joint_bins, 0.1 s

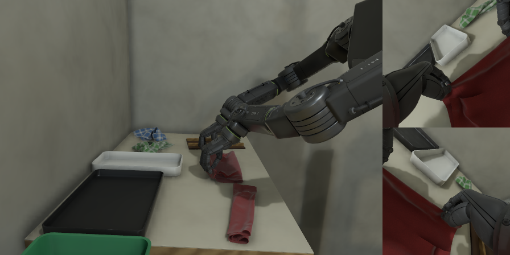R joints 31 59 -59 96 32 -41 49, 516 -309 31, 1 3 -100, 100 3 1, 0, tips 14 40 101, 18 49 105, 3 45 103, -10 43 102, -24 44 92. L joints 51 -7 -87 65 13 -74 88, 505 -136 32, 1 -3 -100, -100 -7 -1, 0, tips 13 -39 101, 17 -49 105, 3 -47 104, -10 -43 102, -23 -45 92. Torso joints 852. Base. Camera 529 714 373, 5 -97 -24, -100 -6 2

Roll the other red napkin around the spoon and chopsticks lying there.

128 129 128 129 128 128 128 0 128 128 128 128 128 128 128 128 128 128 128 128 128 128 128 128 129 128 130 128 127 128 0 128 128 128 128 128 128 128 128 128 128 128 128 128 128 128 128 128 128 128
